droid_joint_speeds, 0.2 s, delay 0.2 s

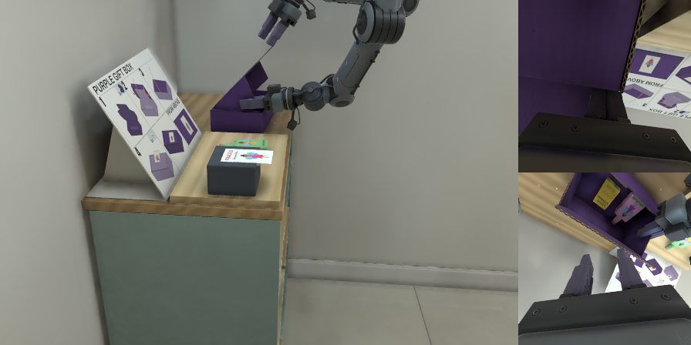R joints 5 7 -49 109 14 -75 -24, 429 46 272, 48 26 -84, -79 54 -29, 40. L joints -2 7 -53 54 63 7 39, 442 183 99, 96 20 -17, -20 98 1, 6. Torso joints 728. Base. Camera -179 1496 542, 36 -83 -42, -92 -40 1

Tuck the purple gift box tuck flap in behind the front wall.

[0.29, -0.10, -0.15, -0.27, -0.26, -0.19, -0.25, 0.54, 0.00, 0.00, 0.00, 0.00, 0.00, 0.00, 0.00, 1.00, 0.000, 0.000, 0.000, 0.00]
